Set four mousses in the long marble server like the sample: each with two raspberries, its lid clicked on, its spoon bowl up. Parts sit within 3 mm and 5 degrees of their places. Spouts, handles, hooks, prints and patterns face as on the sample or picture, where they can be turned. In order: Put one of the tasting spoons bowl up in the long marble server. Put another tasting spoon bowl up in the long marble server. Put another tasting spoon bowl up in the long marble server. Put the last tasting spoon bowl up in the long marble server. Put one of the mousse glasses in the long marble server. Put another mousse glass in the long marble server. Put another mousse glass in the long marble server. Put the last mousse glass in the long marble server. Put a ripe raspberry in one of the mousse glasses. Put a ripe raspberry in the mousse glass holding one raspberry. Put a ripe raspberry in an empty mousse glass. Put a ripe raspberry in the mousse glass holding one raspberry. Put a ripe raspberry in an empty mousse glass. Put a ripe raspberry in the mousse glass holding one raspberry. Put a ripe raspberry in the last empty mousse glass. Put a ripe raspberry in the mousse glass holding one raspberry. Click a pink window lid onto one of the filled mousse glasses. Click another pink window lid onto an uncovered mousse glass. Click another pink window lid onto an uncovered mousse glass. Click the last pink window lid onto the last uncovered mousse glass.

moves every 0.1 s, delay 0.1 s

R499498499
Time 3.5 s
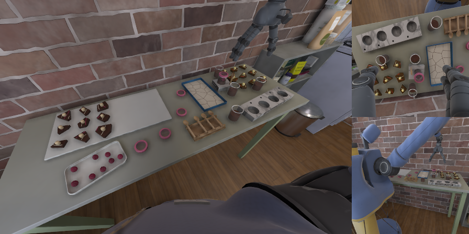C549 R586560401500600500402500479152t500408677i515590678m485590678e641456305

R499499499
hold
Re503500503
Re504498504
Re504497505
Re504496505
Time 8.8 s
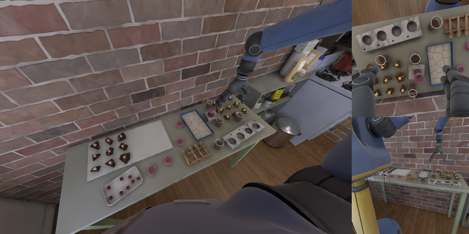C549 R585637400500600499402500479152t500408677i515590678m485590678e647489334

Re500493509
Re499492509
Re499493509
Re499493509
R500498498e499493509
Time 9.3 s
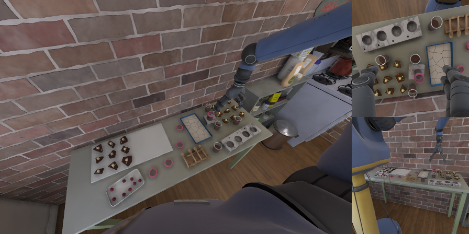C549 R585649400500600499402500479152t500408677i515590678m485590678e646495338

Re499494509
Re499495508
Re499496507
Re499497506
R499497499e500498505
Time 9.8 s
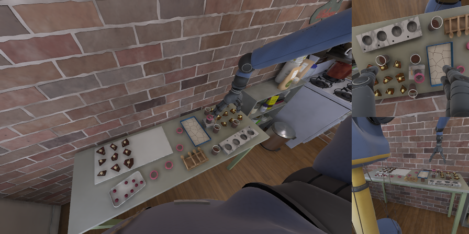C549 R586659400500600499402500479152t500408677i515590678m485590678e645500343

hold
Re500500503
hold
hold
hold
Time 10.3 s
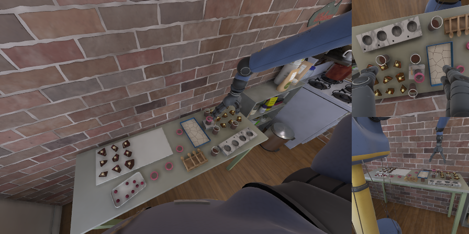C549 R585663400500600500402499479152t500408677i515590678m485590678e644503344

hold
hold
R499498490502498504500t500506500i500494500m500494500
R499499480504496509500t500512500i500488500m500488500
R501500471505495514500t500511500i500489500m500489500e545515457
R501501467506494516500t500509499i500490499m500490499e544512451
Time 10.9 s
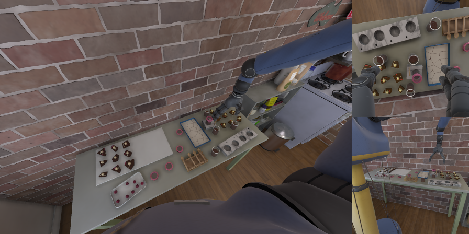C549 R586663396493600502403494476146t500415677i515583679m485583679e653505337

R498501468507493517500t500507499i500490499m500490499e541514450
R496501470506494516500t500506500i500489500m500489500e536516453
R495501473506494514500t500506500i500488500m500488500e530516457
R493502473506494515500t500507500i500488500m500488500e526515460
R492502471506494516500t500508500i500488500m500488500e521511464
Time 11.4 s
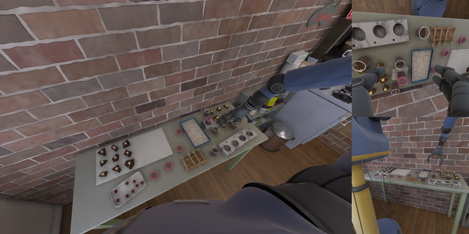C549 R584664382466594510411472464119t500426677i515568678m485568678e672512313

R490502470507493516500t500508500i500488500m500488500e518512468
R484504468508491518500t500508500i500488500m500488500e516517474
R475504471506490517500t500509500i500488500m500488500e511523487
R465505476503489514500t500510500i500488500m500488500e510537495
R462506483500489510500t500510500i500488500m500488500e510544499
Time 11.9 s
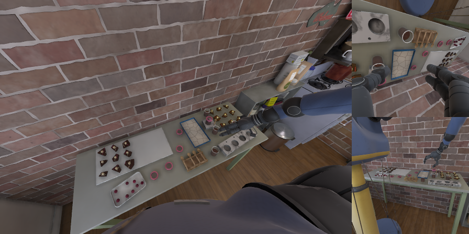C549 R575666366435575514432451446086t500439677i515548678m485548678e681519299

R471503492498492504500t500509500i500488500m500488500
R482501498497496500500t500511500i500488500m500488500
R485500499498497498500t500512500i500488500m500488500
R486499499498497497500t500512500i500488500m500488500
R486499500497497497500t500512500i500488500m500488500
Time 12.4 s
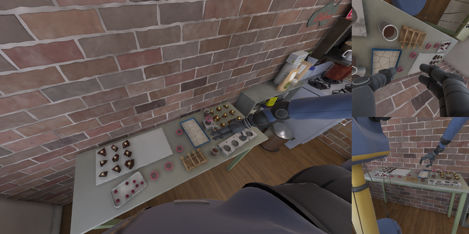C549 R561668361429570503443445439051t500456677i515530678m485530678e683534301

R485500500497497498500t500512500i500495500m500495500e484486530
R485500500498497498500t500512500i500495500m500495500e481482532
R483500501497496496500t500512500i500497500m500497500e475481538
R478500501495495493500t500502499i500497499m500497499e468480546
R473501501493494491500t500510496i500490497m500490497e464485549
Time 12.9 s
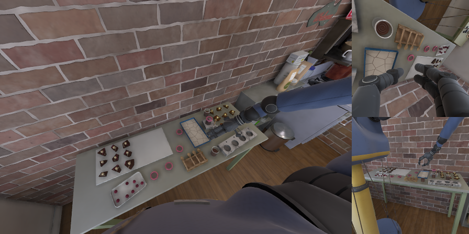C549 R553669361433574494444444438022t500474677i515519678m485519678e672525319

R471501502492494489500t500503500i500499500m500499500e461491549
R469501501491493486500t500512497i500493498m500493498e455493552
R468501499491492485500t500497502i500504502m500504502e451496552
R472501496492493485500t500501500i500501500m500501500e449496547
R476501495492493485500t500497502i500505501m500505501e443490545
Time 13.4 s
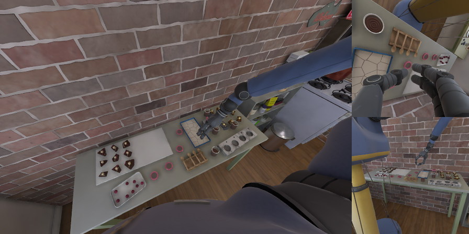C549 R538671361453585474440448439006t500484675i515513677m485513677e648519347

R478501493492494485500t500500501e437487543
R478501492493494485500
R479501490493493485500
R483501489494494487500
R490500492496497492500e462495516
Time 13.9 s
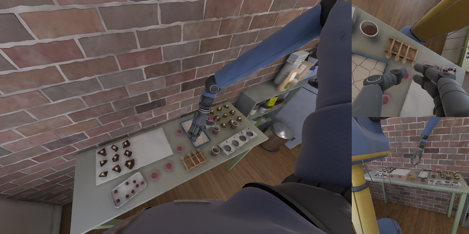C549 R527673356483589458434457438014t500481676i515517678m485517678e613512370

hold
hold
hold
hold
hold
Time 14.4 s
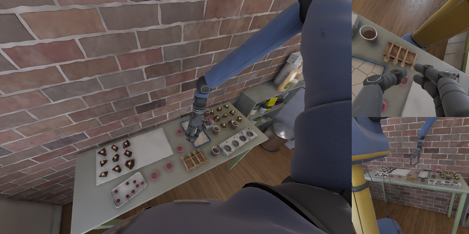C549 R526673354490588454433460438014t500481676i515518678m485518678e604511373

hold
R498498498
R498497498
R498497498
hold
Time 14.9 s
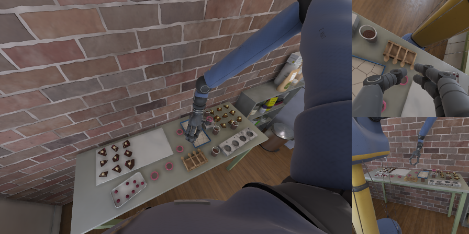C549 R525673354490588454433460438014t500481676i515518678m485518678e604511373

hold
R501499498
R510501493503502503500
R520502488505504507500
R532502482507506511500e556496470
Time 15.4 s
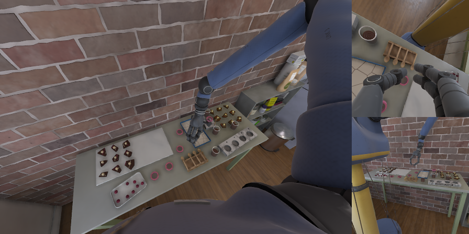C549 R527673353488589456433460438014t500481676i515518678m485518678e608511372

R538503479509507513500e553485464
R539503477510508514500e550484461
R536503478509508514500e546488462
R533503480508507512500e542492465
R531503482508507510500e537498467
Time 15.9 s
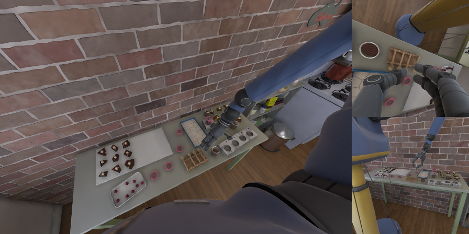C549 R547675343459588475435452440014t500481676i515518678m485518678e635504354

R530503483508507510500e547507459
R530503482507506511500e558518448
R529503482507506511500e555521445
R524503485506505508500e541518454
R516502489504503506500e527512467
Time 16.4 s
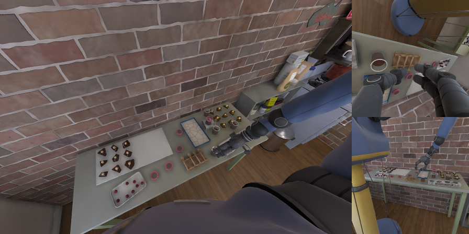C549 R562677336441580491438448441014t500481676i515518678m485518678e661509329

R506501494502502503500
R500500498
hold
hold
hold
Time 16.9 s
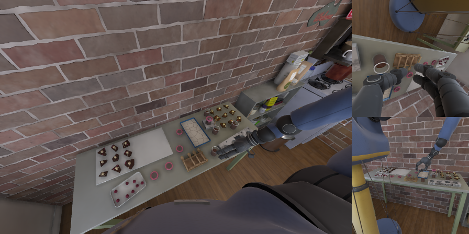C549 R566678334437577496439447442014t500481676i515518678m485518678e668512320

hold
R501498498
R501498498
hold
hold
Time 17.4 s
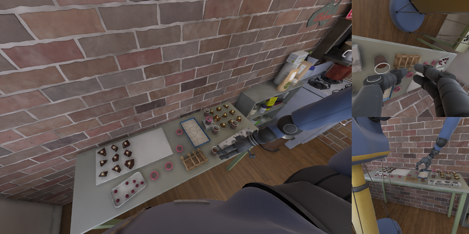C549 R567677333437577496439447442014t500481676i515518678m485518678e668512320

hold
Re508506491
Re514513482
Re517513478
Re515515479
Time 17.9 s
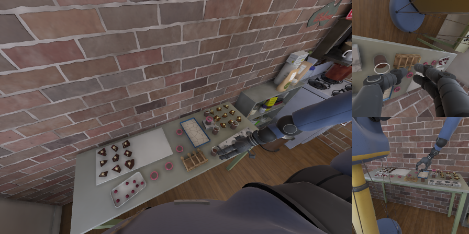C549 R567678333436577496439447441014t500481676i515518678m485518678e671514316

R499499499e515515479
Re514515480
Re513516480
Re512515481
R498499499e511515482
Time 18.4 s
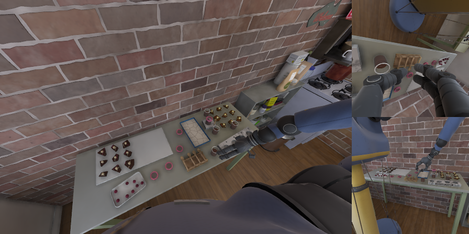C549 R567678333436577497439447441014t500481676i515518678m485518678e679522305

Re510515483
Re509514484
Re508513485
Re507513486
Re506512487
